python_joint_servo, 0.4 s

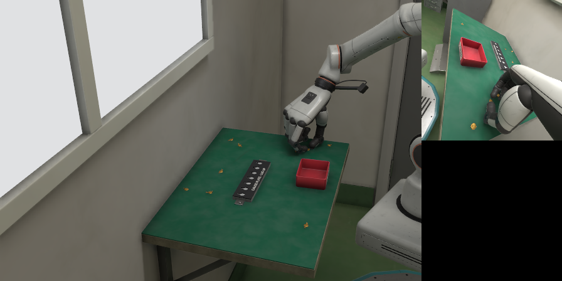R joints 15 -5 130 22 74 -134, 429 38 -3, 0 0 -100, 26 97 0, 2, tips 24 49 154, 26 83 156, 9 62 105, -14 57 94, -30 56 84. Torso joints 317. Camera -288 1255 767, 60 -65 -46, -75 -66 -4
arm.servo_j([0.267, -0.081, 2.268, 0.384, 1.290, -2.339])
arm.gripper.move(0.002)
arm.move_thumb(0.024, 0.049, 0.154)
arm.move_index(0.026, 0.083, 0.156)
arm.move_middle(0.009, 0.062, 0.105)
arm.move_ring(-0.014, 0.057, 0.094)
arm.move_little(-0.030, 0.056, 0.084)
torso.move(0.317)

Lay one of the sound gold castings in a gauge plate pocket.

arm.servo_j([0.267, -0.079, 2.270, 0.385, 1.286, -2.340])
arm.gripper.move(0.000)
arm.move_thumb(0.024, 0.055, 0.154)
arm.move_index(0.026, 0.080, 0.157)
arm.move_middle(0.009, 0.062, 0.106)
arm.move_ring(-0.014, 0.057, 0.093)
arm.move_little(-0.030, 0.056, 0.085)
